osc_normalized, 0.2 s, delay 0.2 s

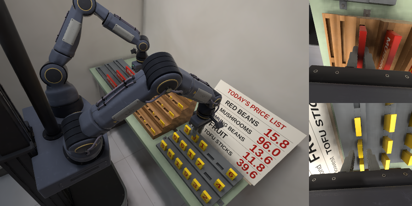R 539 -326 73, 0 0 -100, -100 -2 0, 27. L 498 132 116, 0 0 -100, 100 1 0, 11. Base. Camera 26 -630 737, 45 59 -67, 83 -55 8

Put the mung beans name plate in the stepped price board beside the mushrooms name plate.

[-0.001, -0.001, -0.129, 0.000, 0.000, 0.000, 0.50, -0.002, -0.001, -0.049, 0.000, 0.000, 0.000, 1.00, 0.000, 0.000, 0.000]
